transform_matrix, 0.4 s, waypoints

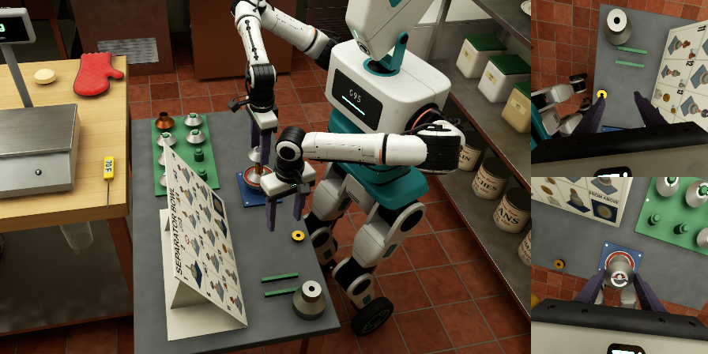R 407 -82 1034, 0 0 -100, -20 -98 0, 66. L 482 161 1021, 0 0 -100, 100 -5 0, 68. Base. Camera 967 785 1953, -40 -59 -70, -85 53 4
right matrix: 0.980 -0.199 -0.002 0.407 -0.199 -0.980 0.002 -0.082 -0.002 -0.002 -1.000 1.034; gripper: 0.066
left matrix: 0.055 0.998 0.004 0.482 0.998 -0.055 0.004 0.161 0.004 0.003 -1.000 1.021; gripper: 0.068
base: 0.000 0.000 0.000

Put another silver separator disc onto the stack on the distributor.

right matrix: 0.980 -0.197 -0.002 0.407 -0.197 -0.980 0.001 -0.083 -0.002 -0.001 -1.000 1.004; gripper: 0.056
left matrix: 0.055 0.998 0.003 0.482 0.998 -0.055 0.004 0.161 0.004 0.003 -1.000 1.021
base: -0.001 0.000 0.000
